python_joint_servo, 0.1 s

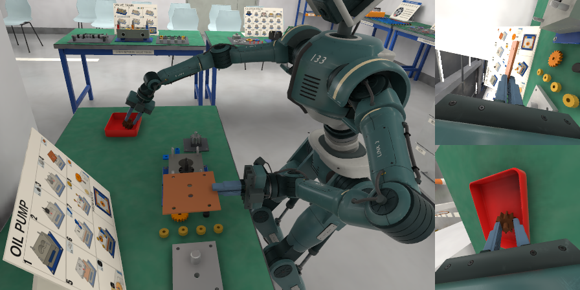R joints 77 32 -97 44 -104 45 -69, 705 -356 46, 50 -10 -86, -87 -2 -50, 26. L joints 51 68 -107 132 -56 -79 26, 421 251 145, 100 -1 -1, -1 1 -100, 4. Torso joints 383. Base. Camera 526 830 638, -15 -84 -52, -99 14 4
right.servo_j([1.347, 0.558, -1.698, 0.764, -1.811, 0.786, -1.204])
right.gripper.move(0.026)
left.servo_j([0.884, 1.191, -1.873, 2.304, -0.982, -1.380, 0.446])
left.gripper.move(0.004)
torso.move(0.383)
base.move(0.000, 0.000, 0.000)

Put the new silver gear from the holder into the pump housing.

right.servo_j([1.383, 0.611, -1.711, 0.873, -1.843, 0.817, -1.141])
left.servo_j([0.880, 1.187, -1.874, 2.298, -1.004, -1.390, 0.451])
left.gripper.move(0.000)
